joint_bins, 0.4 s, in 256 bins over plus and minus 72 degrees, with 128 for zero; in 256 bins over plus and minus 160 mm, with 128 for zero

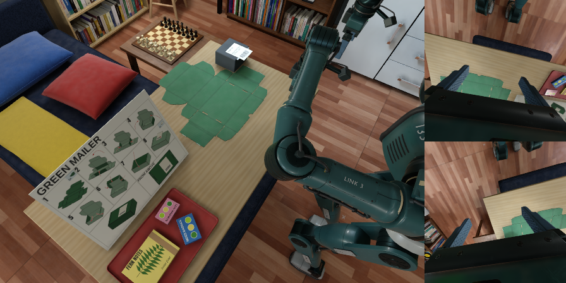R joints -24 129 40 113 -54 83 -136, 385 -267 1112, 2 1 -100, 2 100 1, 110. L joints 103 19 -79 95 -76 104 -101, 415 32 1094, 0 0 -100, 0 100 0, 110. Torso joints 380. Base. Camera 322 618 1704, 30 -44 -85, -82 -57 0

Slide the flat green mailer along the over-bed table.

142 116 113 125 121 125 127 255 128 128 128 128 128 128 128 255 128 128 128 128
